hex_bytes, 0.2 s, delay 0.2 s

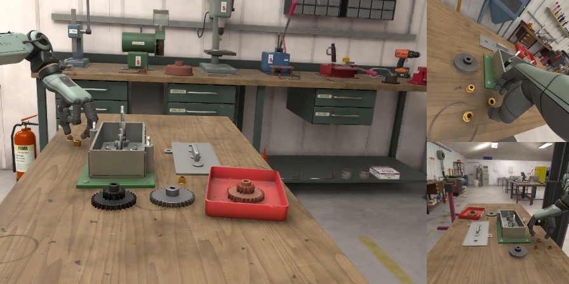R -375 318 1209, 0 100 0, 93 0 -36, 46, tips 20 23 148, 30 88 150, 8 89 150, -13 49 79. Base. Camera 364, 1 26 96, 100 -6 0

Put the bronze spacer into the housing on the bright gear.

800800884800800800B3080181B8008007EB8008007EB800800800800800800800
